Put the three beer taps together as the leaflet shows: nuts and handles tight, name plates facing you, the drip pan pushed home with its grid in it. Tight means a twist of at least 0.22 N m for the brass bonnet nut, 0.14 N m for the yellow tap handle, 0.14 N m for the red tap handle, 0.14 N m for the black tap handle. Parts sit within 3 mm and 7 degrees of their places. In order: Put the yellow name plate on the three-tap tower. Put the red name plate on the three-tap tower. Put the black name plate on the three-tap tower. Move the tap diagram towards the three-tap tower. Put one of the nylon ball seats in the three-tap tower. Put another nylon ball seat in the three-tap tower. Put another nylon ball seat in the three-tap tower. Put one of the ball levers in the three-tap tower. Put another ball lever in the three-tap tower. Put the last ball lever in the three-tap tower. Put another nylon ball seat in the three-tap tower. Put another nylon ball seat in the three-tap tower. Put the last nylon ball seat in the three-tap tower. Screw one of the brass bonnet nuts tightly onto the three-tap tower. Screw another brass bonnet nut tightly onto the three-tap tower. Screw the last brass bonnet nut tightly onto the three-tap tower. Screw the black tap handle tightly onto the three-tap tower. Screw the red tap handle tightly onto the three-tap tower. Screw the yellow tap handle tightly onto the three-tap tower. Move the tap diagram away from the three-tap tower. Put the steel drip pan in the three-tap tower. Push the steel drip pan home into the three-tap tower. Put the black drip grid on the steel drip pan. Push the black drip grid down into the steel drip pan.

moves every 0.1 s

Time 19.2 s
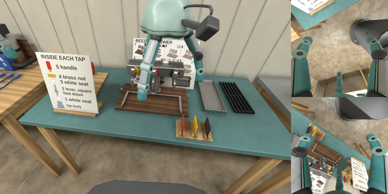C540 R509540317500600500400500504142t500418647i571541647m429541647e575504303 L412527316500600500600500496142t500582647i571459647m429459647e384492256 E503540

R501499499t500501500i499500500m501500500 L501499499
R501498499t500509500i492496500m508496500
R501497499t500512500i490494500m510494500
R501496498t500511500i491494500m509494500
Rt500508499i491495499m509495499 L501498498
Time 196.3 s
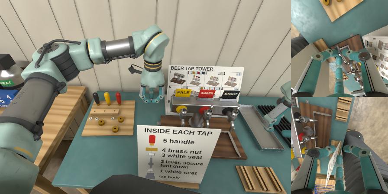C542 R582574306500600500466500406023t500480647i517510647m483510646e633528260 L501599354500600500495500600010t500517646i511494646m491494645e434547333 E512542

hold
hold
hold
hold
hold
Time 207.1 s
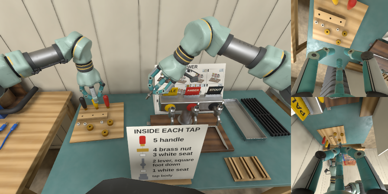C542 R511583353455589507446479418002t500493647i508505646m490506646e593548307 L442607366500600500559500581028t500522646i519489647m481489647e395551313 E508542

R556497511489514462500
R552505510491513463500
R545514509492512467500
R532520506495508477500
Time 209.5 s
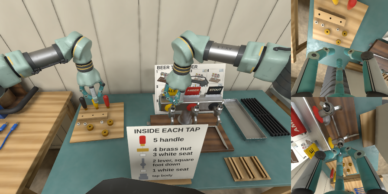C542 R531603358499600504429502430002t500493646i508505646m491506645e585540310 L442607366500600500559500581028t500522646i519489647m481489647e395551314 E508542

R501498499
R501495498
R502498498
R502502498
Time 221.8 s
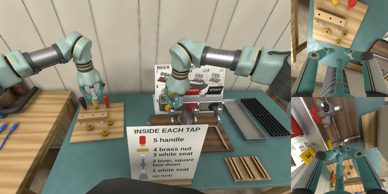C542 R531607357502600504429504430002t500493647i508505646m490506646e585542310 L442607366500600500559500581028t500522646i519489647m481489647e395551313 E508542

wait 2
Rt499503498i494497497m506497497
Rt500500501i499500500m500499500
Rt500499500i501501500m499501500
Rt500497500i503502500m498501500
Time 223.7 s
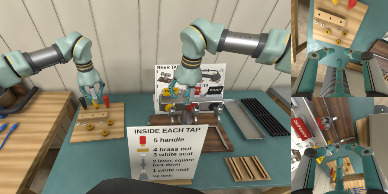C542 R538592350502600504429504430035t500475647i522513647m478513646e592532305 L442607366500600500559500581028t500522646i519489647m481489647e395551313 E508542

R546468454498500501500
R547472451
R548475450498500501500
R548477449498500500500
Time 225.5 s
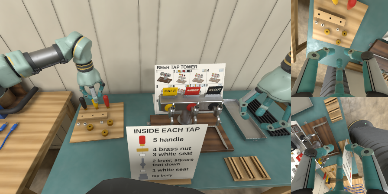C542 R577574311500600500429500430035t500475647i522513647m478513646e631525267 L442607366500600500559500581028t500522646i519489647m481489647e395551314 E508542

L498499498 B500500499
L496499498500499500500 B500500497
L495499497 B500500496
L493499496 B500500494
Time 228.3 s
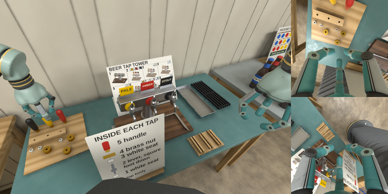C542 R577575312500600500429500430035t500475647i522513647m478513646e631525268 L398607340500600500529500596028t500522646i519489647m481489647e365553278 E508542

L473498475500494500500 B500500473
L474498474500494500500 B500500474
L474499474500493500500 B500500475
L475499474500493500500 B500500475
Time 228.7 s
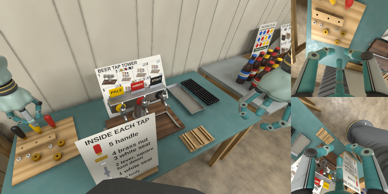C542 R577575312500600500429500430035t500475647i522513647m478513646e631525268 L390607332500600500522500597028t500522646i519489647m481489647e361553268 E508542

L476499474500493500500 B500500475
L477498474500494500500 B500500476
L478498474499494501500 B500500476
L479498474499494501500 B500500477
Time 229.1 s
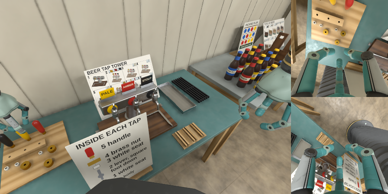C542 R577575312500600500429500430035t500475647i522513647m478513646e631525268 L383607324500600500515500599028t500522646i519489647m481489647e358553258 E508542

L480499475500494500500 B500500478
L482499475500494500500 B500500479
L483499476500495500500 B500500479
L484498477500495500500 B500500480
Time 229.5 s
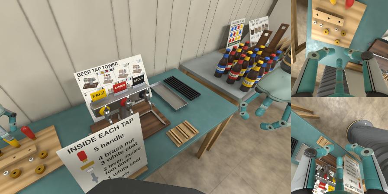C542 R577575312500600500429500430035t500475647i522513647m478513646e631525268 L377607317500600500509500600028t500522646i519489647m481489647e357554249 E508542

L485498478500495500500 B500500482
L486498479500495500500 B500500483
L487499481500496500500 B500500484
L488499482500496500500 B500500485
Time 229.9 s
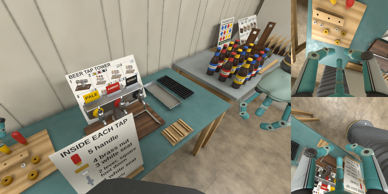C542 R577575312500600500429500430035t500475647i522513647m478513646e631525267 L373607312500600500505500600028t500522646i519489647m481489647e356554243 E508542

L490499483500497500500 B500500487
L491498484500497500500 B500500488
L492498485500497500500 B500500489
L493498487 B500500490
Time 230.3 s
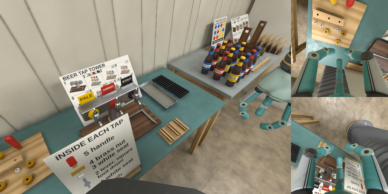C542 R577575312500600500429500430035t500475647i522513647m478513646e631525268 L369607306500600500501500600028t500522646i519489647m481489647e356554237 E508542

L494499489500498500500 B500500492
L496499491500498500500e499503494 B500500494
L497499493e499503496 B500500495
L498498494e500503498
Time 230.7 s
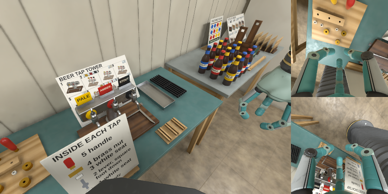C542 R577574312500600500429500430035t500475647i522513647m478513646e631525268 L367607304500600500499500600028t500522646i519489647m481489647e356554234 E508542

B500500498
hold
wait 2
E507500
E529500
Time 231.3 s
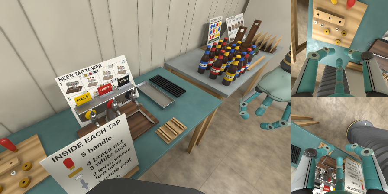C542 R577574312500600500429500430035t500475647i522513647m478513646e631525267 L367607303500600500499500600028t500522646i519489647m481489647e356554234 E508542

E562500
E594500
E614500
E613500
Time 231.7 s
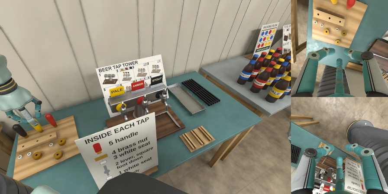C542 R599574284500600500410500456035t500475647i522513647m478513646e637525225 L397607341500600500530500595028t500522646i519489647m481489647e365554278 E526542

E593500
E558500
hold
hold
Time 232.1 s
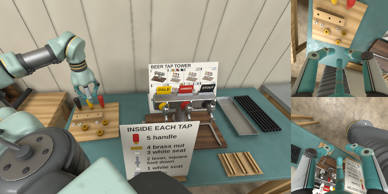C542 R612574250500600500401500486035t500475647i522513647m478513646e629525183 L437607368500600500558500581028t500522646i519489647m481489647e387554318 E544542

hold
hold
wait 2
L487507500500503500500
L473516501500506500500
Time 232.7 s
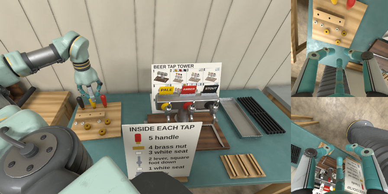C542 R612574249500600500401500487035t500475647i522513647m478513646e628525181 L438607368500600500559500580028t500522646i519489647m481489647e388554319 E545542

L456527502500511500500
L446534503501514500500
Re500500502 L441539504501516500500e487505476
L440543504501517500500e489508478
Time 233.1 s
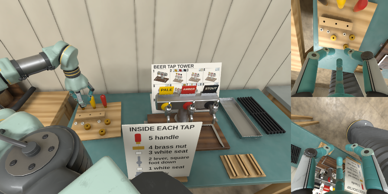C542 R612574249500600500401500487035t500475647i522513647m478513646e628525181 L423617370500600500569500572028t500522646i519489647m481489647e384554311 E545542

L442546504500517500500
L445549504501517500500
L451553503501517501500
L459555502501515501500e501515500
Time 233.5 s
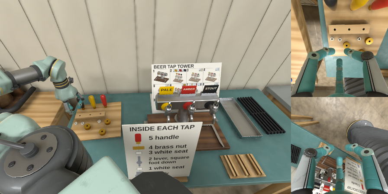C542 R612574249500600500401500487035t500475647i522513647m478513646e629525181 L406633371501600499582500558028t500522646i519489647m481489647e382557307 E545542

L472550501501511501500e503516504
L485541500e504514506
L494526499
hold
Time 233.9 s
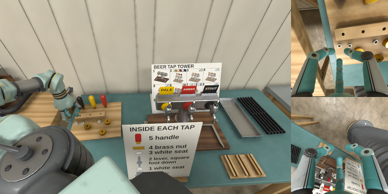C542 R612574249500600500401500487035t500475647i522513647m478513646e629525181 L399647372500600500587500550028t500522646i519489647m481489647e383561309 E545542

hold
hold
hold
L500499499
hold
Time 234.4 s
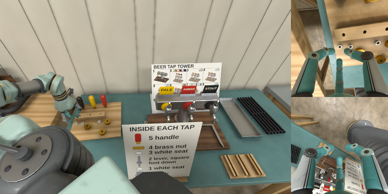C542 R612574249500600500401500487035t500475647i522513647m478513646e629525181 L399649372500600500587500550028t500522646i519489647m481489647e383562309 E545542

L500503499
L500512499
L500520499
L500524499
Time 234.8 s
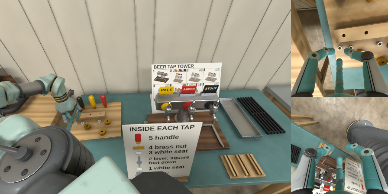C542 R612574249500600500401500487035t500475647i522513647m478513646e629525181 L399652372500600500587500550028t500522646i519489647m481489647e384563310 E545542

L500524500t500496500i496502500m504503500
L500522500
L500517499t500496500i496503500m504503500
Lt500496500i496503500m505503500
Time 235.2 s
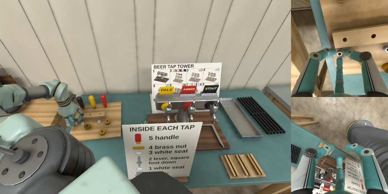C542 R612574249500600500401500487035t500475647i522513647m478513646e629525181 L399660372500600500587500550020t500518646i516491647m485491647e385564313 E545542

Lt500496500i496503500m505502500
Lt500496500i495502500m505502500
Lt500496501i495502500m505503500
Lt500499500i498501499m502501499
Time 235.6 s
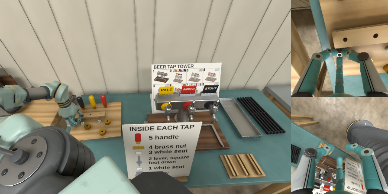C542 R612574249500600500401500487035t500475647i522513647m478513646e628525182 L399660372500600500587500550013t500515647i512493647m487492647e385565314 E545542

Lt500497498i495503497m506504497
Lt500494496i491506494m510506494
Lt500493496i490506494m511506494
Lm511506494
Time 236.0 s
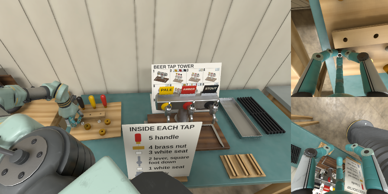C542 R612574249500600500401500487035t500475647i522513647m478513646e628525182 L399661372500600500587500550011t500514646i511494646m488493647e386565313 E545542

L500497500i491505495
L503487500e498499497
L508475499e495495492
L521463498e495491493
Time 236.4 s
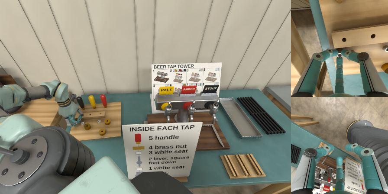C542 R612574249500600500401500487035t500475647i522513647m478513646e629525181 L400658372500600500587500550011t500514646i511494646m488493646e385564312 E545542

L536458496e497489497
L550457495e501488504
L559458495e505489511
L563461496e509492517
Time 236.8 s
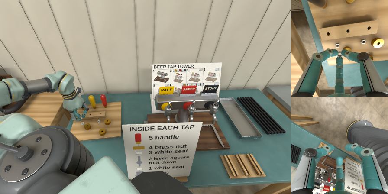C542 R612574249500600500401500487035t500475647i522513647m478513646e629525181 L413645371500600500587500550011t500514646i511494646m488493646e384561312 E545542

L565462496e512492522
L566464495e515494525
L567465494e519494530
L567466494e523495533
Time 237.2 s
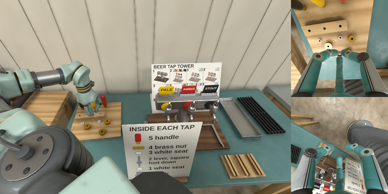C542 R612574249500600500401500487035t500475647i522513647m478513646e628525181 L431635370500600500587500550011t500514646i511494646m488493646e388559318 E545542

L567467494e527496536
L568467495
L568468495
L568468495
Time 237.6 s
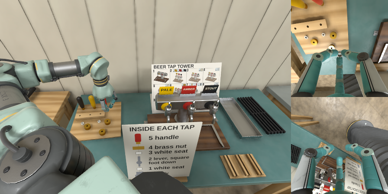C542 R612574249500600500401500487035t500475647i522513647m478513646e628525181 L455624369500600500587500550011t500514646i511494646m488493646e397557330 E545542

L568469494
L569469494
L569470494
L569471494
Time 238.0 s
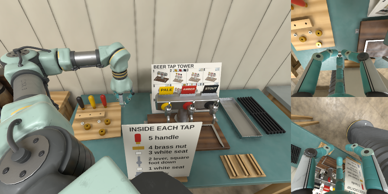C542 R612574249500600500401500487035t500475647i522513647m478513646e628525181 L476615368499600500587500550011t500514646i511494646m488493646e411553343 E545542

L569472494
L570472494
L570472494
L570473494e566480523
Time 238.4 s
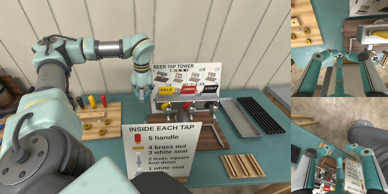C542 R612574249500600500401500487035t500475647i522513647m478513646e628525181 L498606367499600500587500550011t500514646i511494646m488493646e429548353 E545542

L570474494500500499500
L570474495
L571475494
L571476495
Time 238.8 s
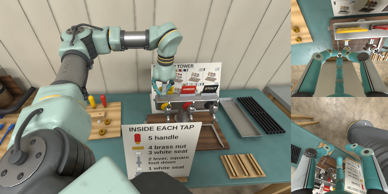C542 R612574249500600500401500487035t500475647i522513647m478513646e628525181 L518600366500600500587500550011t500514646i511494646m488493646e450542358 E545542

L571477494
L571478494
L571479494
L572481494
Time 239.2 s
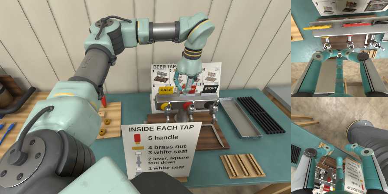C542 R612574249500600500401500487035t500475647i522513647m478513646e628525181 L543592365500600500587500550011t500514646i511494646m488493646e473537358 E545542

L572483494i492505496m509506496
L572488494
L570493495
L562502495
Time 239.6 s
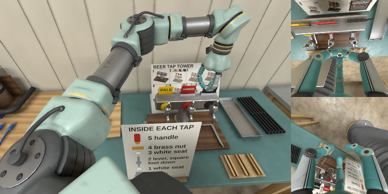C542 R612574249500600500401500487035t500475647i522513647m478513646e627525181 L566588363500600500587501550011t500514646i511494646m488494647e496534352 E545542

L550511496
L532520497
L516525499
L505520500
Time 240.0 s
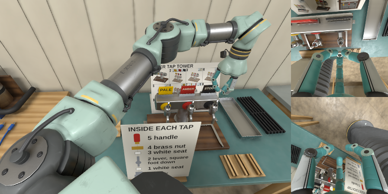C542 R611575249500600500401500487035t500475647i522513647m478513646e627525181 L579592363500600500587501550011t500514646i511494646m488494647e510537346 E545542

L500511500
hold
Lm510505495
hold
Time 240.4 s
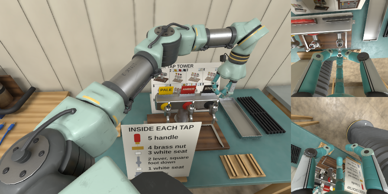C542 R611574249500600500401500487035t500475647i522513647m478513646e627525181 L580596363500600500587500550011t500514646i511494646m488494647e511539346 E545542

hold
hold
hold
L496499501
hold
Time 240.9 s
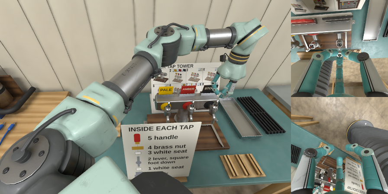C542 R611574249500600500401500487035t500475647i522513647m478513646e627525181 L580596363500600500587500550011t500514646i512494646m489493647e510539346 E545542

hold
hold
hold
L499507499
L499514498
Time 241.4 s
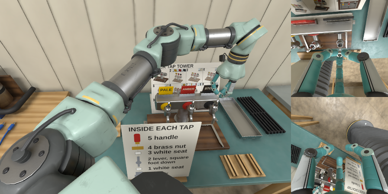C542 R611574249500600500401500487035t500475647i522513647m478513646e627525181 L579597363500600500587500550011t500514646i512494646m489493647e510539347 E545542

L499520498
L499518498
L498513499
hold
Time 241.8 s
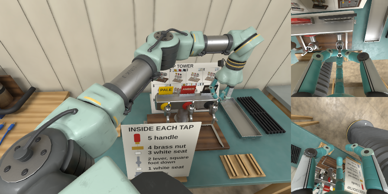C542 R611574249500600500401500487035t500475647i522513647m478513646e627525181 L580602363500600500587500550011t500514646i512494646m489493647e510543347 E545542

Lm509506494
hold
hold
L499507499
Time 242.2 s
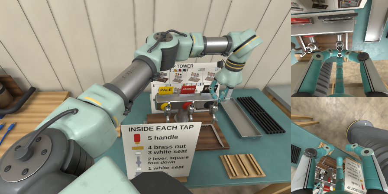C542 R611574249500600500401500487035t500475647i522513647m478513646e627525181 L580603363500600500587500550011t500514646i512494646m489494646e510543347 E545542

L499516499
L499522499
L498522500
L498516500
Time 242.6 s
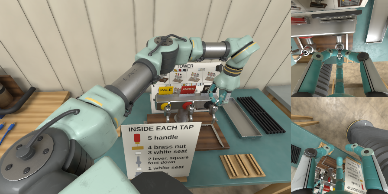C542 R611574249500600500401500487035t500475647i522513647m478513646e627525181 L580609362500600500587500550011t500514646i512494646m489494646e510547348 E545542

hold
hold
hold
Lt500495498i493503497m506504497
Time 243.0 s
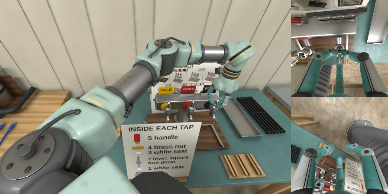C542 R611574249500600500401500487035t500475647i522513647m478513646e627525181 L580611363500600500587500550011t500514646i512494646m488494646e510548348 E545542

Lt500498499i498501499m502501499
Lt500501500i501500500m499500500
Lt500502500i502499500m498499500
Lt500503500i503498500m498498500
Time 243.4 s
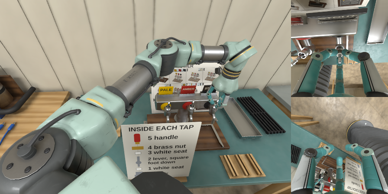C542 R611574249500600500401500487035t500475647i522513647m478513646e627525181 L580611363500600500587500550015t500516646i513493647m487493647e510548348 E545542

Lt500503500i503498500m497498500
Li504498500
Lm498499500
L498496499t500501500
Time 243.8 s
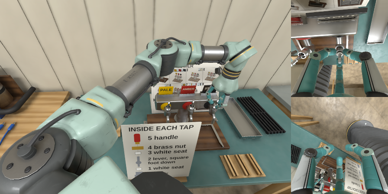C542 R611574249500600500401500487035t500475647i522513647m478513646e627525181 L580611363500600500587500550021t500518646i517491647m484491647e510549348 E545542

L498486499i500499500
L498473499t500503500i502498500m497498500
L496460500
L492454500
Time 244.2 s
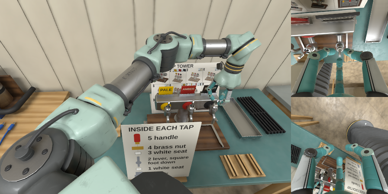C542 R611574249500600500401500487035t500475647i522513647m478513646e627525181 L579604362500600500587500550026t500521646i518490647m482489647e510545347 E545542

L481455500
L468461501500499500500
L452470502500498500500
L439480504499497500500
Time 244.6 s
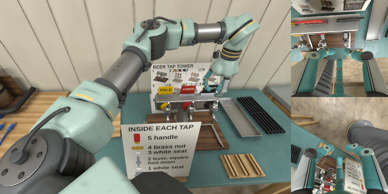C542 R611575249500600500401500487035t500475647i522513647m478513646e627525181 L570592363500600501586499551027t500522646i519489647m481489647e501536351 E545542

L430489504499497500500e435499523
L425497504499497501500
L424502504
L425506504500497501500
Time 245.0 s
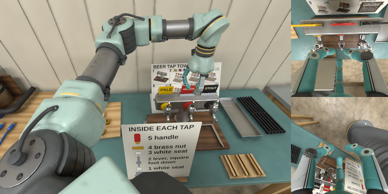C542 R612574249500600500401500487035t500475647i522513647m478513646e628525181 L547591364500600500585500553027t500522646i519489647m481489647e480536357 E545542

L425510503
L426512503500497500500
L426514503499497500500
L426516503499497500500
